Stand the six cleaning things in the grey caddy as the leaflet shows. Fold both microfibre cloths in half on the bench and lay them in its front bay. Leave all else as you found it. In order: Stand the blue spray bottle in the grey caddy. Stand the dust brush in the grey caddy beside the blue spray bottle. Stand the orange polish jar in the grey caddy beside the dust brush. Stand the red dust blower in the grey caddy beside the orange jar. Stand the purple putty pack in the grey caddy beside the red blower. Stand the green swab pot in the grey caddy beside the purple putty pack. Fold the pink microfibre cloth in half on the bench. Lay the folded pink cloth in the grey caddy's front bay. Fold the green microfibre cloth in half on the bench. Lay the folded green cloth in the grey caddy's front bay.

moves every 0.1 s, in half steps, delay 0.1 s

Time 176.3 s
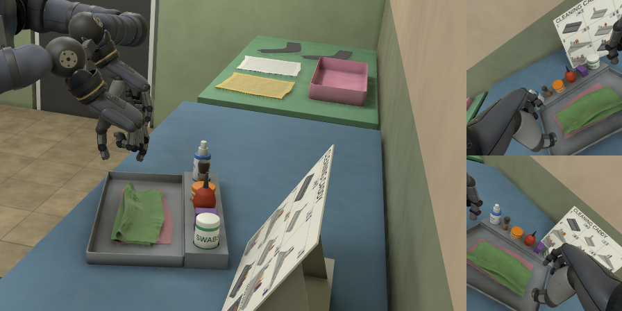C521 R457616536499600508600500508033t515514624i515579625m506543575r490540566l479539560e361584498 L453616587501600491400500492033t515486624i515421626m506456574r490460566l479461559e439581668

L500498500500500500500
hold
L500500500
hold
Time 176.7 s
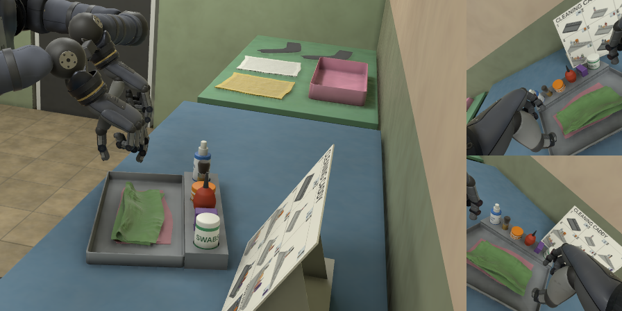C521 R457616536499600508600500508033t515514624i515579625m506543575r490540566l479539560e361584498 L453616587501600491400500492033t515486624i515421626m506456574r490460566l479461559e439580668

hold
hold
hold
hold
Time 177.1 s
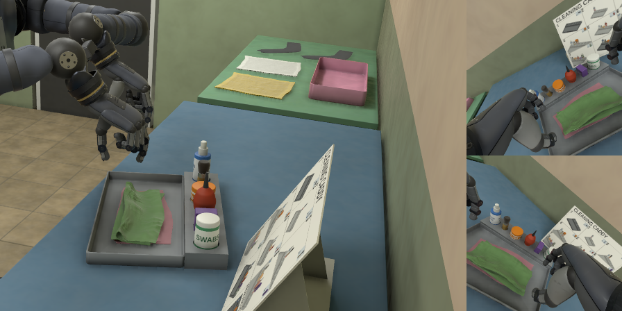C521 R457616536499600508600500508033t515514624i515579625m506543575r490540566l479539560e361584498 L453616587501600491400500492033t515486624i515421626m506456574r490460566l479461559e439580668

hold
hold
hold
hold
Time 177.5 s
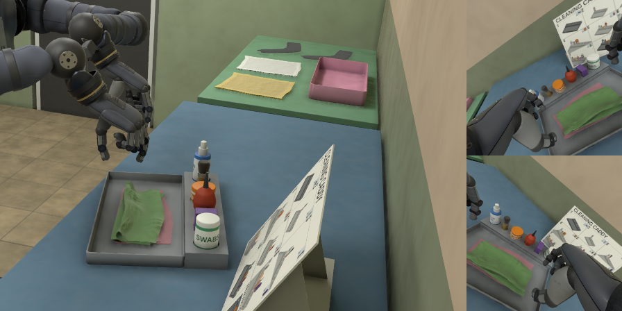C521 R457616536499600508600500508033t515514624i515579625m506543575r490540566l479539560e361584498 L453616587501600491400500492033t515486624i515421626m506456574r490460566l479461559e439580668

done
